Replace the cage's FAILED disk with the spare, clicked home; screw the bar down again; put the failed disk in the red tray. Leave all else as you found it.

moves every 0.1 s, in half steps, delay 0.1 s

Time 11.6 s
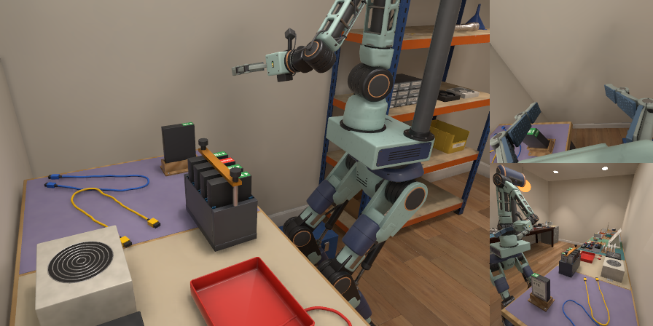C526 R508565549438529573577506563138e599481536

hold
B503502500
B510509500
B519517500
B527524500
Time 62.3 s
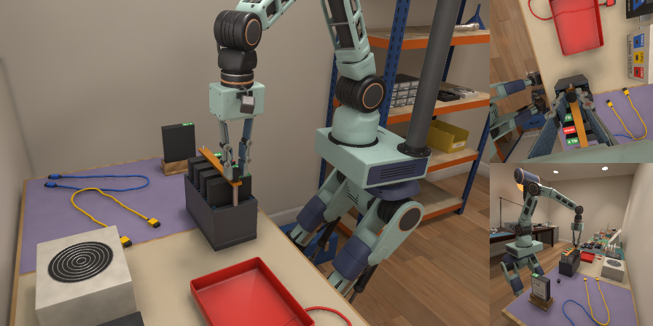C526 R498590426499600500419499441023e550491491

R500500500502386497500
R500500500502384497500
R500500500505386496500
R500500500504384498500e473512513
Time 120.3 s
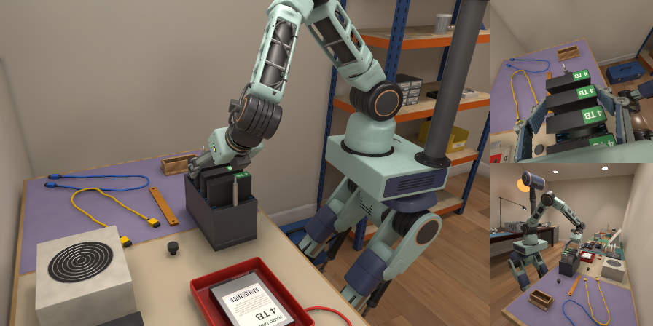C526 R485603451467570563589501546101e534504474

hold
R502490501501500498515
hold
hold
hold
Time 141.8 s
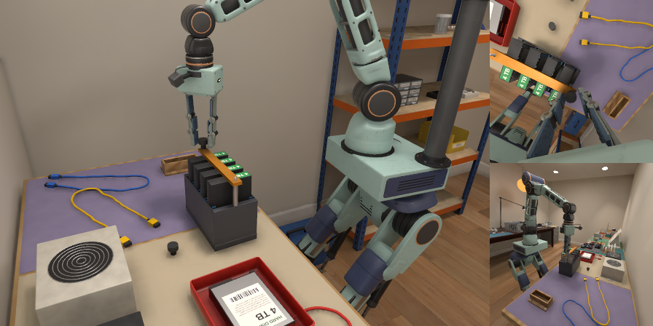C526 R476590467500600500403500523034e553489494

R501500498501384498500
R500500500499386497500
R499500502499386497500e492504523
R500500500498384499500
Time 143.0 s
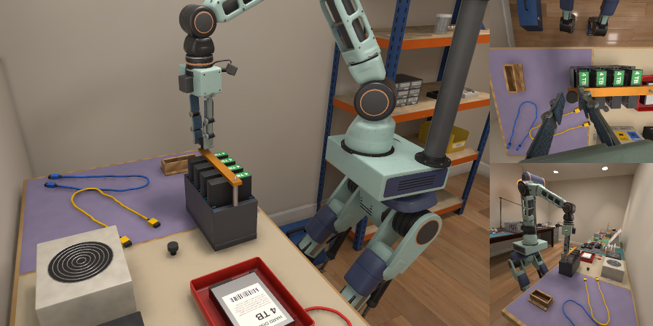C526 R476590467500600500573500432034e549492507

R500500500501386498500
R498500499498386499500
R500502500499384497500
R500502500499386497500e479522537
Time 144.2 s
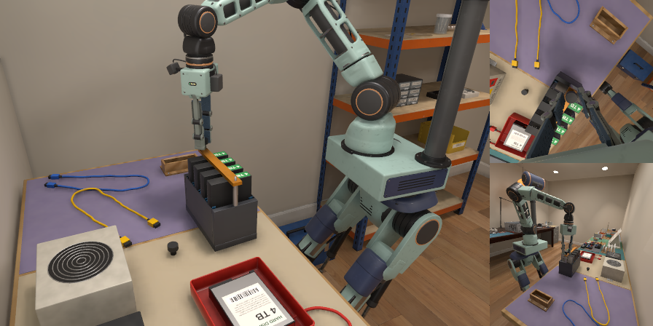C526 R476590467500600500527500596034e540503524

hold
R500500500500500500466
hold
hold
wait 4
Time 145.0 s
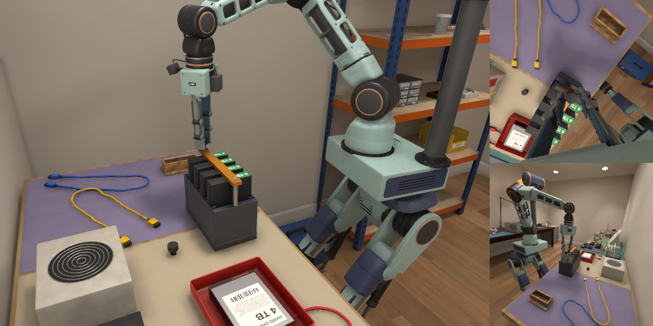C526 R476590467500600500527500596027e540503524

hold
hold
hold
R500500500500526500500
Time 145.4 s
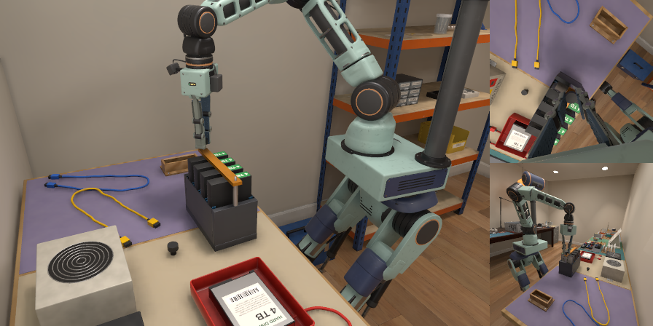C526 R476590467500600500527500596023e540503524

R500500500500572500500
R500500500501604503500e519476470
R500500500501614503500
R500500500501616503500
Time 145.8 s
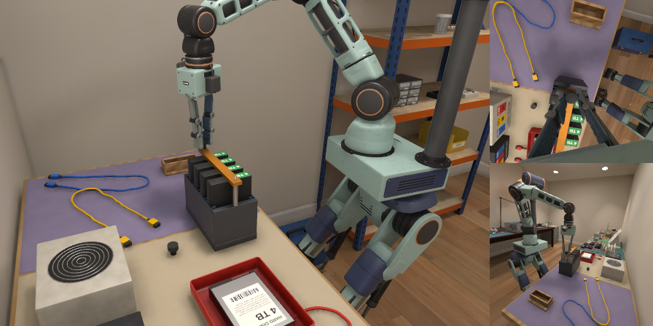C526 R476590467500600500575500566023e543498518

R500500500501614503500
R500500500501614503500
R499500502501614503500
R499500502502614504500e514486471
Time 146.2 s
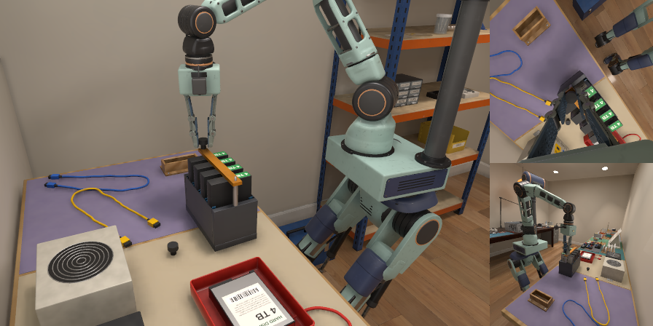C526 R476590467501600499600499495023e546495512

R499500502503614502500
R499498502503616502500
R499498502503616502500
R499498502503616502500
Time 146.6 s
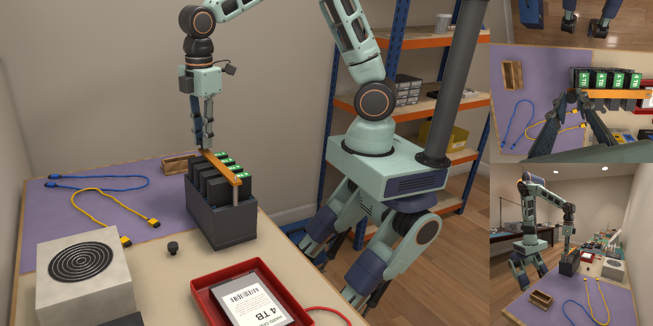C526 R476590467501600499561499421023e549492506

R499498502503616502500
R501498503503614502500e509492482
R501498503505614503500
R501498503503614502500
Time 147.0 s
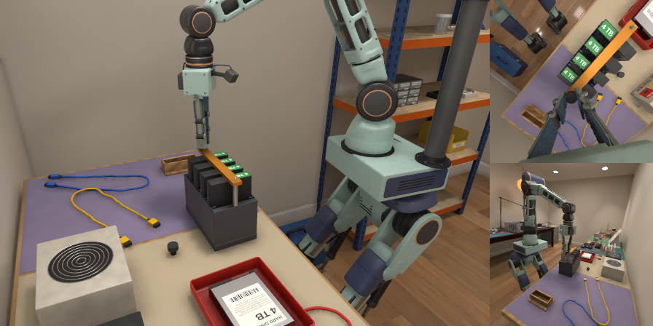C526 R476590467501600498478499403023e551490501

R499500502504616500500
R501500503503614499500
R501500503502614501500
R501500503502616501500
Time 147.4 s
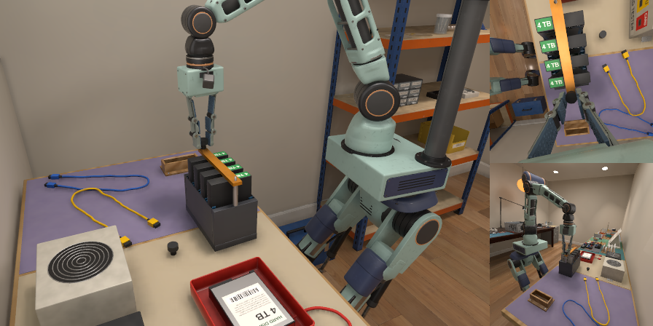C526 R476591467500600499411499454023e553489497

R501500503502616501500e502500489
R501500503502616501500
R501500503502614501500
R501500503502590501500
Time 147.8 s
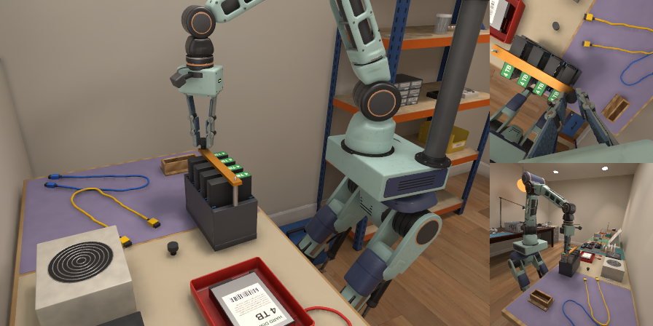C526 R476591467500600499408500538023e553489494

R501500503503542499500
hold
hold
R501500503502500501511
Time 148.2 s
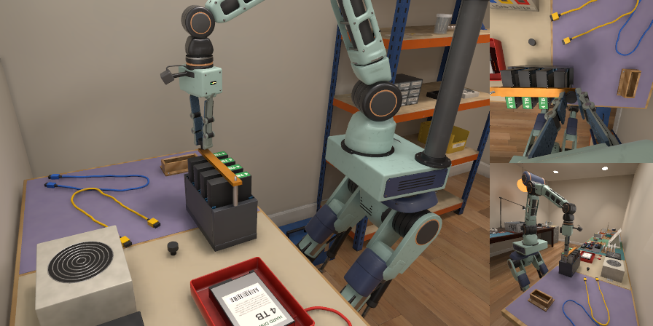C526 R476591467500600499431501572023e554489492

hold
hold
R500500500
R501500498501490498500
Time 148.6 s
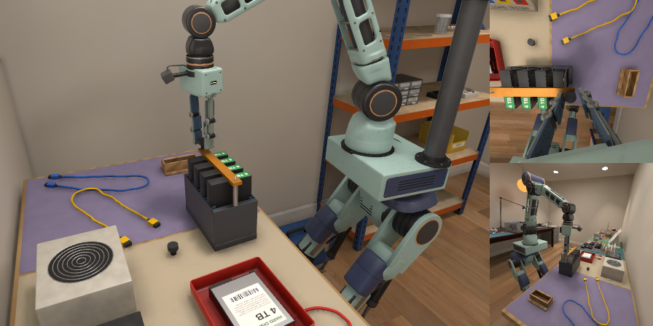C526 R476591468500600500431500572034e554489492

R500500500501450498500
R500500500500408500500
R500500500500390500500
R500500500501388498500
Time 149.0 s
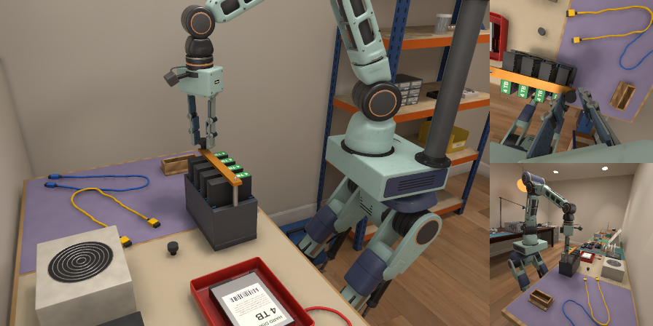C526 R476591467500600500409500542034e554489493

R498500499499384497500e492504521
R500500500499386497500
R502500501498386499500
R501500498498386499500
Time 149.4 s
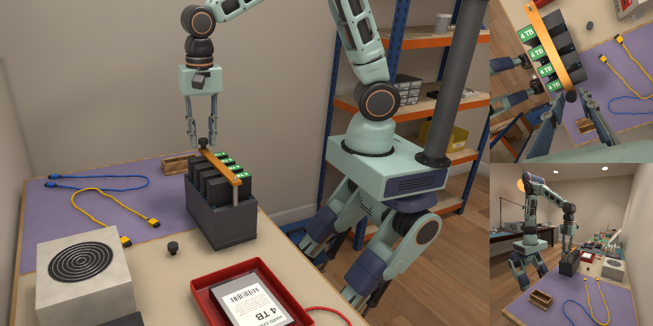C526 R476591468500600500414500449034e552490497

R498500499499384497500e490506522
R498500499501384498500
R500500500501384498500
R503500499499386497500
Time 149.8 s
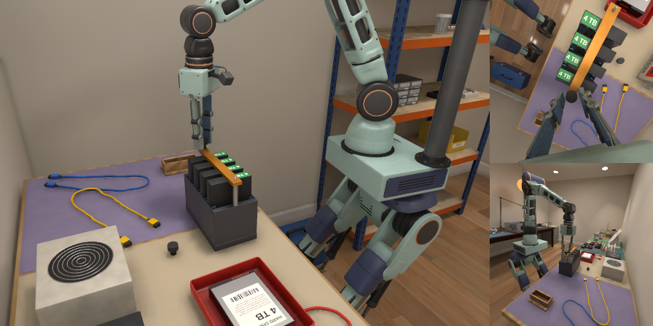C526 R475590467500600500473500404034e551490501

R500502500499386497500e490508527
R499502502498386499500
R500500500498386499500
R500500500501384498500
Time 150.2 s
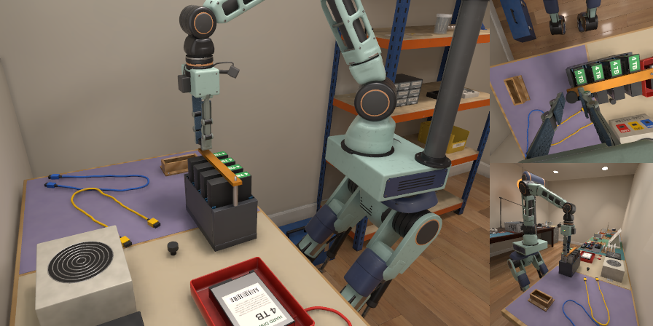C526 R476590467500600500556500417034e549492506

R500500500501386498500e487512532
R500500500499384497500
R500500500498386499500
R501502498498386499500
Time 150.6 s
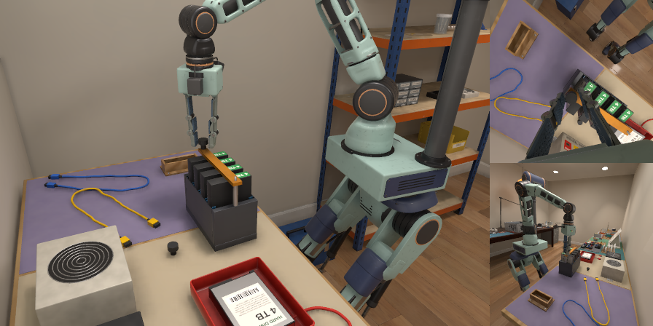C526 R476590467500600500600500490034e546494512

R501502498499384497500e480524539
R498500499499386497500
R499500502501384498500
R500500500500392500500e482528536
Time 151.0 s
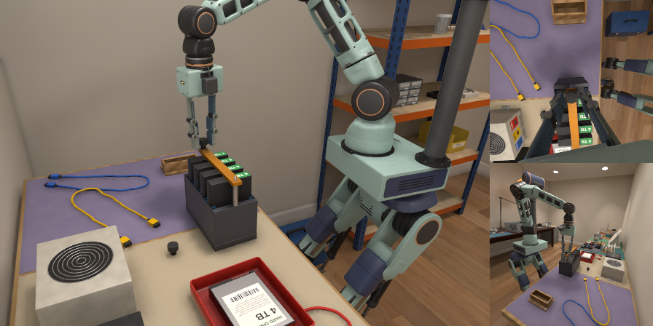C526 R476590467500600500571500570034e542499520

R501502498498436499500
R500502500498478499500
hold
R500500500500500500500
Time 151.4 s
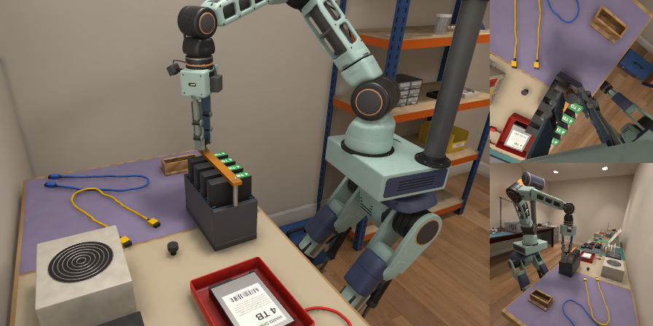C526 R476590467500600500528500596034e540503525

R500500500
R500500500500500500466
hold
hold
hold
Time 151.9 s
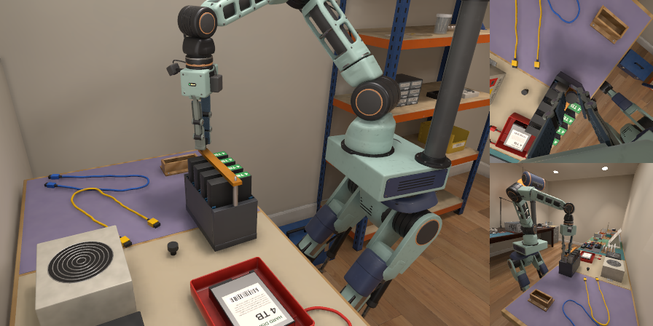C526 R476590467500600500527500596024e540503525

hold
hold
R500500500500508500500
R500500500502548501500
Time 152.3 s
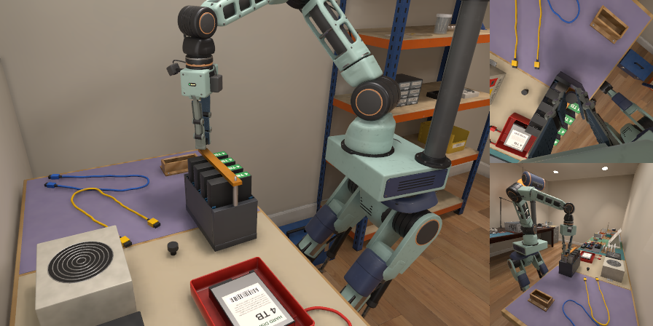C526 R476590467500600500527500596023e540503525

R500500500502592501500
R500500500502612501500
R500498500502614501500
R500498500502614501500e519478467
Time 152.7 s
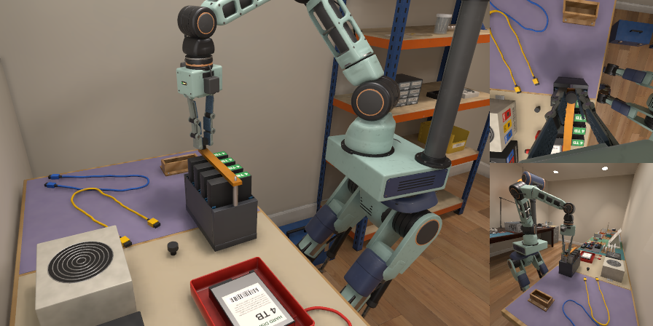C526 R476590467501600499576500565023e543499519

R500498500503616502500
R500498500503616502500
R499498502503614502500
R499498502502614504500
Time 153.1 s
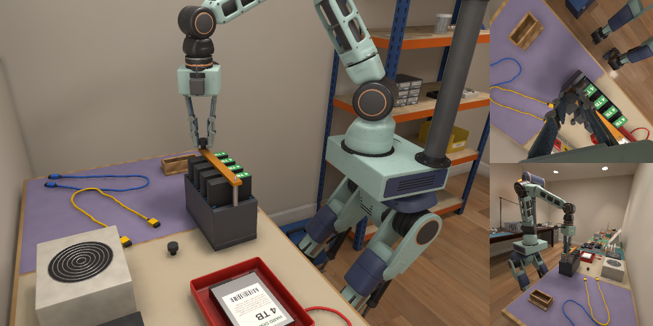C526 R476591467501600499599499484023e546494511

R499498502502614504500e513488475
R499498502503616502500
R499498502503614502500
R499498502503614502500
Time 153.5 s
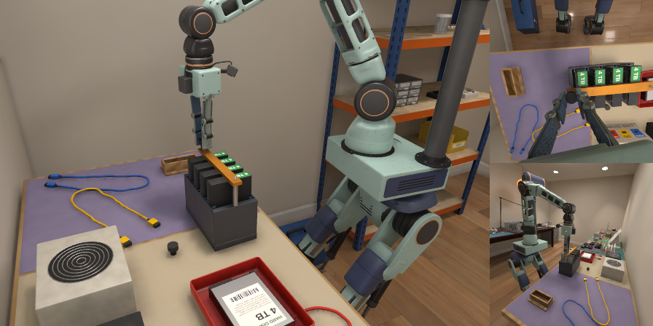C526 R476591467501600499552499414023e549492505

R501498503503616502500
R501498503503614502500
R501498503503614502500e506496483
R501498503503616502500
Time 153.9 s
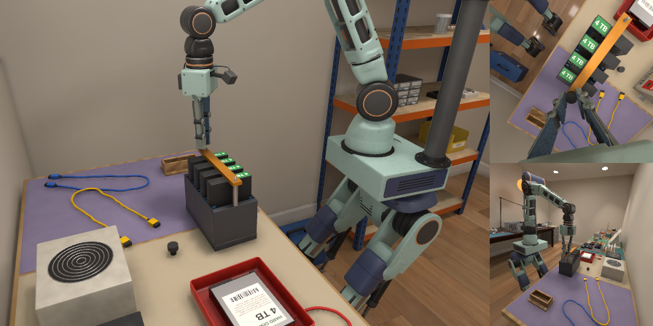C526 R476591467500600499468499405023e551490500

R501498503503614502500
R501498503502616501500
R501498503502614501500
R501498503502614501500
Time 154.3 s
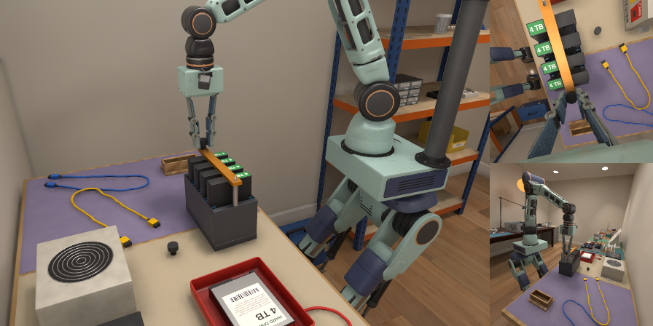C526 R476591467500600499407500464023e553490496

R501498503502616501500
R501496503502616501500e502498489
R501496503502608501500
R501496503502566501500
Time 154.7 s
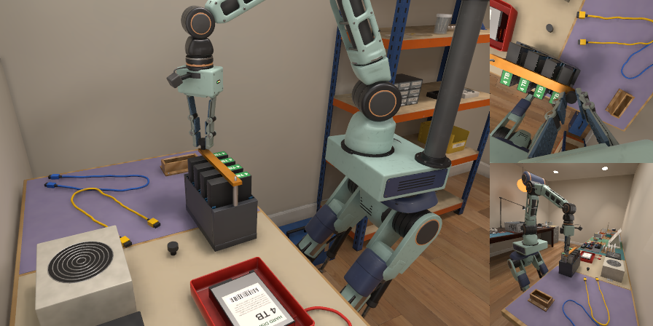C526 R476591467500600499413501549023e553489493

hold
hold
R501496503502500501500
hold
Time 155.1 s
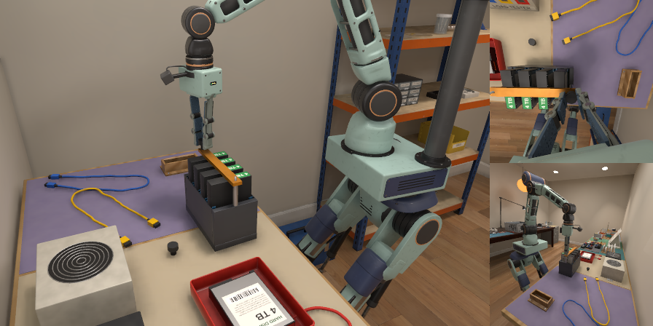C526 R476591467500600499431501572023e554489492

hold
R501496503502498501511
hold
hold
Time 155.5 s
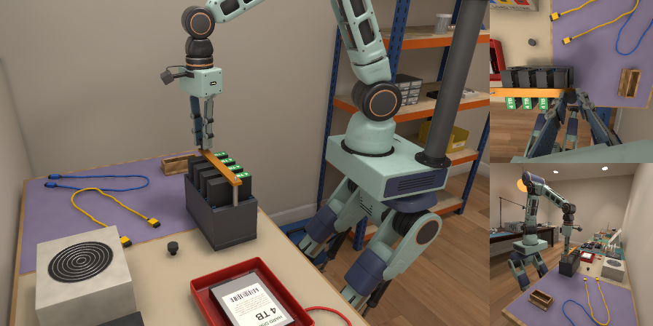C526 R476591467500600499431501572024e554489492

hold
R501502498503492499500
R500502500501452498500
R500502500498408499500
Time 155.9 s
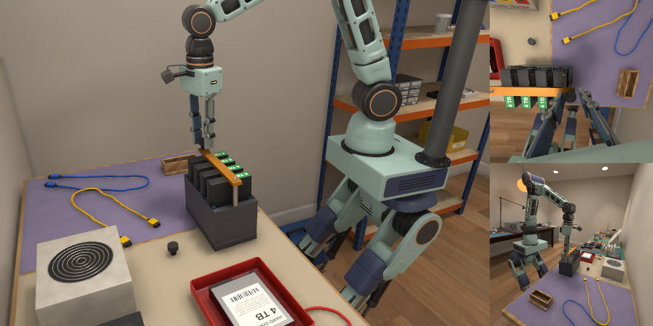C526 R476591467500600500429500571034e554489492

R500500500498390499500
R500498500500386500500
R500500500501384498500e494504520
R500500500501384498500
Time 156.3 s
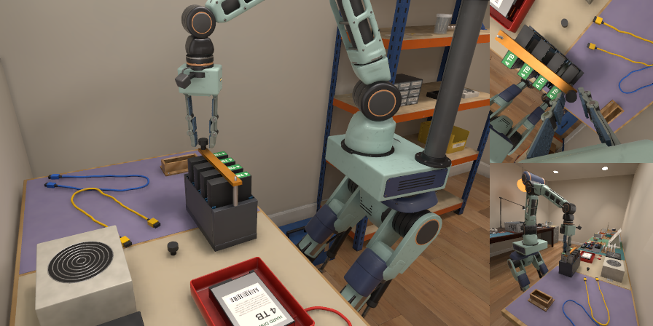C526 R476591467500600500400500501034e553489494

R500500500498386499500
R501500498499386497500
R500500500501386498500
R497500501499384497500e492504523
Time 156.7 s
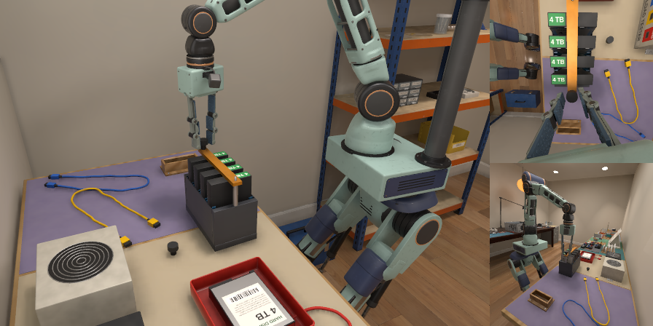C526 R476590467500600500435500424034e552490498

R500500500499384497500
R500500500498386499500
R501502498498386499500
R500500500501386498500e490510527
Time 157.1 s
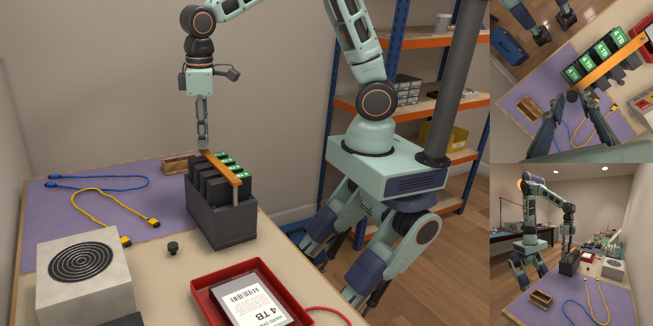C526 R476590467500600500526500404034e550491504

R499500502501384498500
R500500500499384497500
R500500500498386499500
R500502500498388499500e486512534
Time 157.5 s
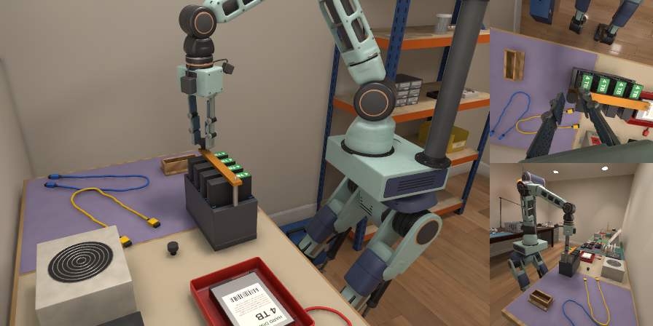C526 R476590467500600500587500450034e548493508

R500502500501384498500
R500502500501384498500
R501500498499386497500e484522537
R500500500498386499500
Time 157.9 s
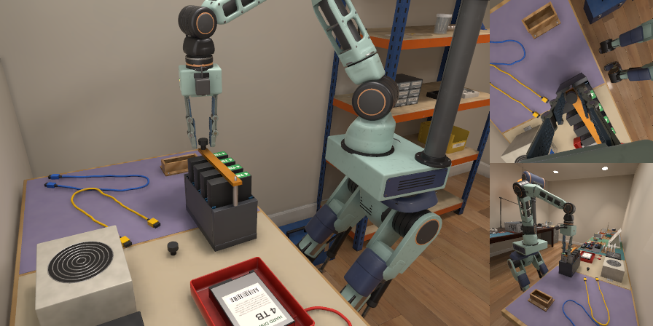C526 R476590467500600500594500533034e545496515

R500500500498386499500
R501500498499392497500e479528537
R500502500501434498500
R499502502500478500500
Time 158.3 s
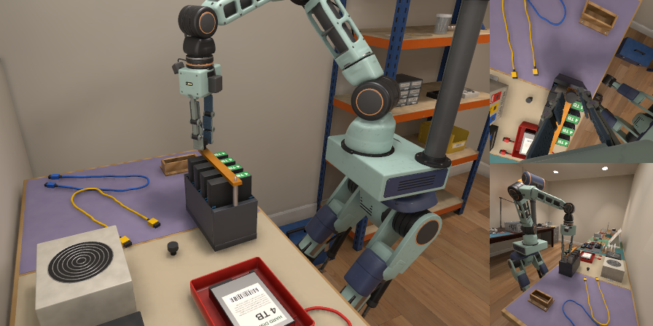C526 R476590467500600500537500593034e541502523

R501500498
hold
hold
hold
hold
